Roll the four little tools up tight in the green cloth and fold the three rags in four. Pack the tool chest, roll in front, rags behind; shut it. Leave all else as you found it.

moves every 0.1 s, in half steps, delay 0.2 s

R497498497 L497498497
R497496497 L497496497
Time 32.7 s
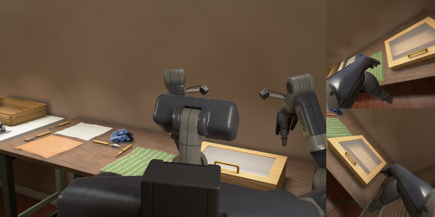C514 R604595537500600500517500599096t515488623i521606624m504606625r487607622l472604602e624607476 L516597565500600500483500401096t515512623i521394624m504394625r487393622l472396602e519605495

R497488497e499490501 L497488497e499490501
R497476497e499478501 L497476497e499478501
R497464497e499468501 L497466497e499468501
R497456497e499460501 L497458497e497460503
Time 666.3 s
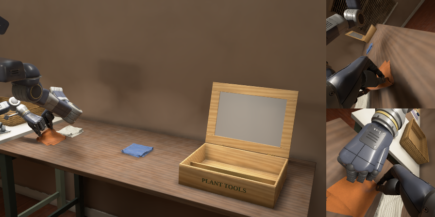C514 R325660748523597498414521546000t515540626i517553626m506545563r490543556l478542551e378616675 L316664728533594513416523550000t514461626i517451625m506457574r490460566l479461559e224641688

Lt503476491i504520491l501500497
Lm500500497r500500497
Lm500500497r500500497l501499498
Lm500500497r500500497l501500498
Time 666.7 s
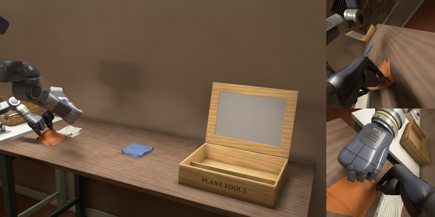C514 R325660748523597498414521546000t515540626i517553626m506545563r490543556l478542551e378616675 L316664728533594513416523550000t513460626i517451625m506457572r490460564l479461557e224641688

Lm500500497r500500497l500500498
Lm500500497r500500497l500500498
Lm500500497l500500498
Lm500500497r500499497l500499498
Lm500500497l500499498
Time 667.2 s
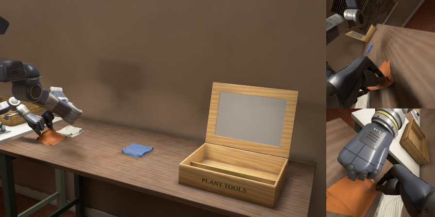C514 R325660748523597498414521546000t515540626i517553626m506545563r490543556l478542551e378616675 L316664728533594513416523550000t513459626i517451625m506456567r490460560l479460554e224641688

Lm500499498
Lr499499499l500499499
Lm500499499
Lr500498499
hold
Lr500499499
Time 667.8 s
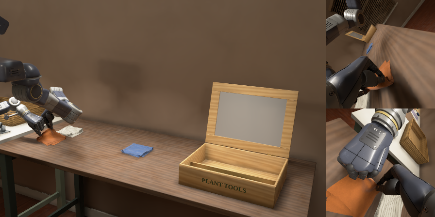C514 R325660748523597498414521546000t515540626i517553626m506545563r490543556l478542551e378616675 L316664728533594513416523550000t513459626i517451625m506455563r490457556l478459551e224641688

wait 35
R499500499 L499498499t504480493i503516493m500500501r500500501
R496502499 L497496500t503495497i500501498m500501504r500501502l501501503
R494502500 L494494503501498501500t502513500i498484502m500500506r500502505
R493502502501500501500 L493492502502498504500t502519499i498476500m500502508r500502508l500501505e490492510
R493502502 L490492502503498506500t501520500m500500504l500501503
R493504502 L493492502m500500502
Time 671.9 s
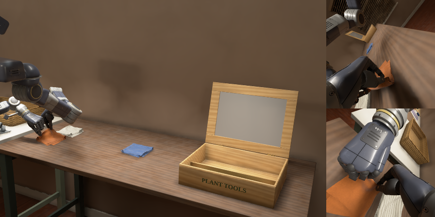C514 R325660748523597498414521546000t515540626i517553626m506545563r490543556l478542551e378616676 L315664728532594514416522549000t514460625i517447625m506456566r490458558l479460553e224641689

R493502502 L493492502502500504500m500500502r500500502l500500502
R493502502 L493492502502500504500m500500502r500500502l500500502
R494500500 L494494500503498503500m500500502
R496500499 L497496500m500500502l500500501
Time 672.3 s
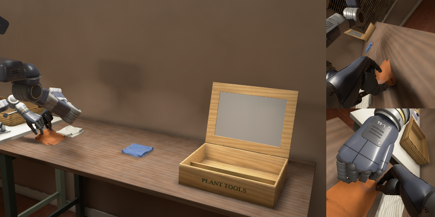C514 R323661749522597498414521546000t515540626i517553626m506545563r490543556l478542551e377616676 L314662729529594515415519549023t515480625i515426625m506456571r490460565l478460557e222640691

L499498499l501500501
hold
hold
hold
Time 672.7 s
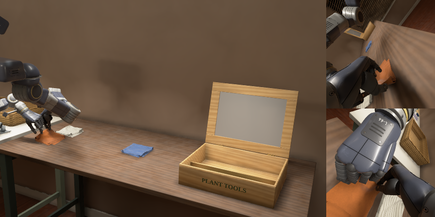C514 R322661749522597498414521546000t515540626i517553626m506545563r490543556l478542551e376616677 L313662730528595516414517548024t515481625i515426625m506457573r490460566l478460558e221639691

L500502497
L500508497
L501514499
L503516497499502499500
L501518496
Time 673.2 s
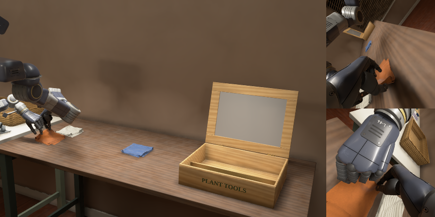C514 R322661749522597498414520546000t515540626i517553626m506545563r490543556l478542551e376616677 L312663730528595517414517548024t515481625i515426625m506457574r490460566l479460559e221640690

L500520497499500499500
L499520499500500497500
L500516497
L501512496
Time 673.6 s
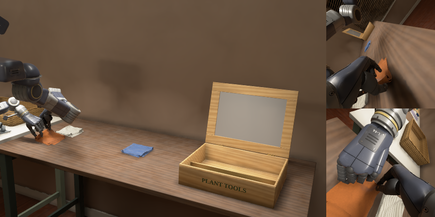C514 R322661749522597498414520546000t515540626i517553626m506545563r490543556l478542551e376616677 L313667730529594515415518549024t515481625i515426625m506457574r490460566l479460559e222641688

L500508497499500499500
hold
hold
hold
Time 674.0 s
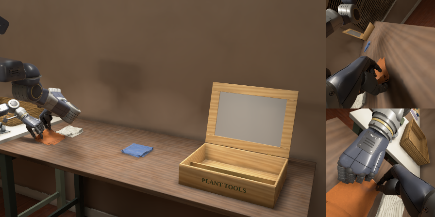C514 R322661749522597498414520546000t515540626i517553626m506545563r490543556l478542551e376616677 L313670730531594514415520549024t515481625i515426625m506457574r490460566l479460559e223642686

hold
Lt500495500i500504500
Lt500494500i500505500
Lt500494500i500505500
Lt500494500i500505500
Lt500495500i500505500
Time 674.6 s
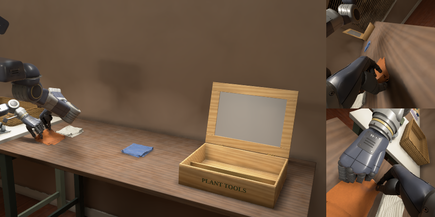C514 R322661749522597498414520546000t515540626i517553626m506545563r490543556l478542551e376616677 L313670730531594514415520549018t515476625i515429625m506457574r490460566l479460559e223642686

Lt500495500i500505500
Lt500495500i500505500
Lt500495500i500505500
Lt500495500i500505500
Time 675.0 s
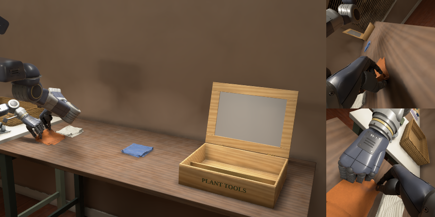C514 R322661749522597498414520546000t515540626i517553626m506545563r490543556l478542551e376616677 L313670730531594514415520549010t515471625i515434625m506457574r490460566l479460559e223642686

Lt500495500i501505500
Lt500494500i501505500
Lt500494500i501505500
Lt500494500i500505500
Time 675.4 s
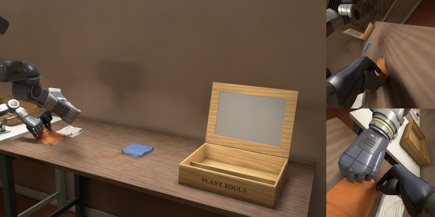C514 R322661749522597498414520546000t515540626i517553626m506545563r490543556l478542551e376616677 L313670730531594514415520549000t515464625i516441626m506457574r490460566l479460559e223642686

Lt500493500i500506500
Lt500493499i501507499
Lt500492498i501508498
Lt500490497
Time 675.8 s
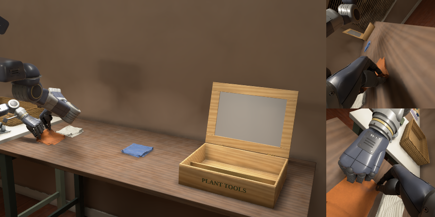C514 R322661749522597498414520546000t515540626i517553626m506545563r490543556l478542551e376616677 L313670730531594514415520549000t515460626i516443627m506457574r490460566l479460559e223642686

Lt501483495i502514495m500500498r500500498l500500499
Lt502477492i504520492m500500497r500500497l500500497
Lt502474491i504522491m500500497
Lm500500497r500500497l501500498
Lm500500497r500500497l501499498
Lm500500497l500499498
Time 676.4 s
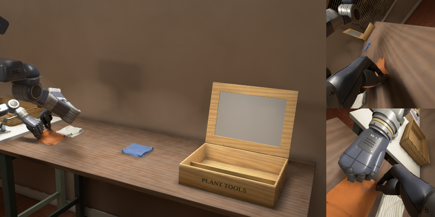C514 R322661749522597498414520546000t515540626i517553626m506545563r490543556l478542551e376616677 L313670730531594514415520549000t515459626i516444627m506457571r490460564l479460557e223642686

Lm500500497r500500497l500500498
Lm500500497l500500498
Lm500500497r500499497l500499498
Lm500500497l500499498
Lr500499498
Lm500499498l500499499
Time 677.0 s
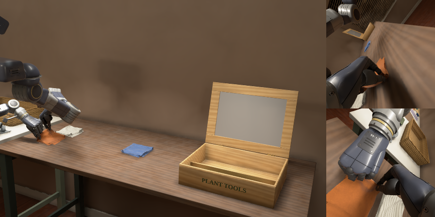C514 R322661749522597498414520546000t515540626i517553626m506545563r490543556l478542551e376616677 L313670730531594514415520549000t515458626i516443627m506456566r490460559l479460553e223642686

Lr499499498
hold
Lr499499499
Lr500498499
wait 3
R503496497 L503496497
R504494496 L503490497501500501500
R504492496 L504486496
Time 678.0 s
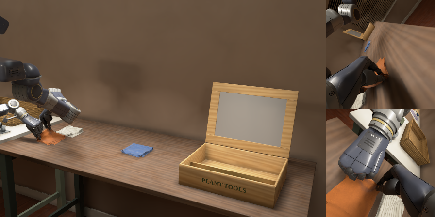C514 R322661749522597498414520546000t515540626i517553626m506545563r490543556l478542551e376616677 L313670730531594514415520549000t515458626i516443627m506455563r490457556l478458551e223642686

R505490494501500501500 L505482494501500501500
R507486496 L507478496
R507486496500498503500 L508478494501500501500
R507486496 L508478494
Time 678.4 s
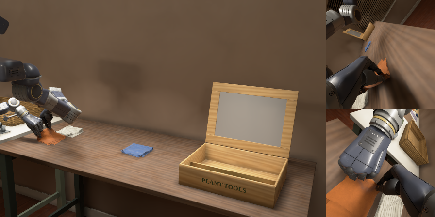C514 R323660749522598499414520546000t515540626i517553626m506545563r490543556l478542551e377616676 L314667730530594515415519549000t515458626i516443627m506455563r490457556l478458551e223641688

R507488493501500501500 L505478494500500503500
R505488494 L504480496
R505490494500500503500 L505482494501498501500
R504492496 L504486496
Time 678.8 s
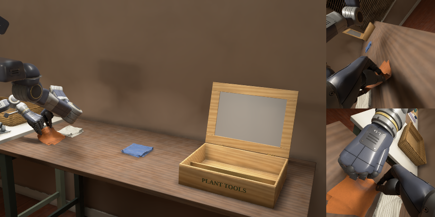C514 R324657748520598500413518546000t515540626i517553626m506545563r490543556l478542551e378616675 L315662729528595516415517549000t515458626i516443627m506455563r490457556l478458551e223640691

R503494497 L503490497
hold
R500498497
hold
